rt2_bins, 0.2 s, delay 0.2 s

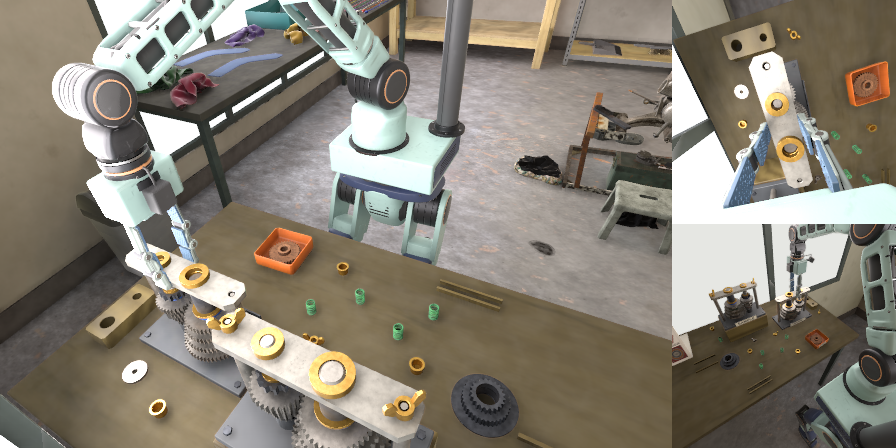R 602 -90 200, 0 0 -100, -100 -1 0, 48. Base. Camera 855 392 649, -64 -42 -64, -50 87 -7

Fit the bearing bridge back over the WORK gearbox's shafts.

0 128 128 124 128 128 128 185 128 128 128
